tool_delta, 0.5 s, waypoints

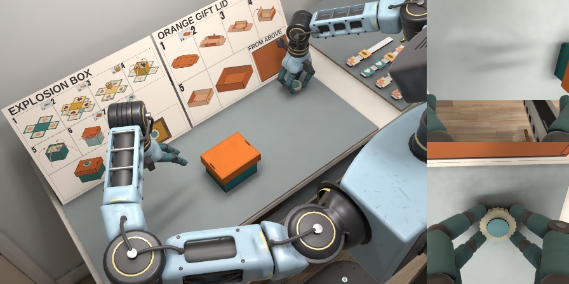R 177 1001 960, 0 100 0, 82 0 57, 26, tips 19 -21 131, 19 22 131, -19 23 131, -19 -23 131. L -218 866 551, 0 100 1, 82 0 57, 112, tips 19 85 120, 19 -85 119, -19 -84 120, -19 85 120. Base. Camera 1870, -6 80 60, 100 8 0

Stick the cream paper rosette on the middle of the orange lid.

R500500467500500500485t499505498i500493498m500491497r500508498 L500501500t500501500i500500500m500499499r500500500
